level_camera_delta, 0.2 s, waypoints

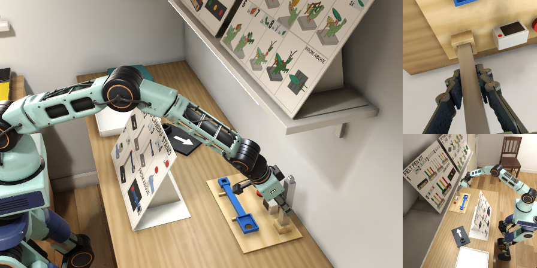R 259 921 918, 51 84 18, -33 0 94, 24. Base. Camera 1788, 0 58 81, 100 0 0

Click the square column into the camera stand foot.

R500497500500500500476 B500500500
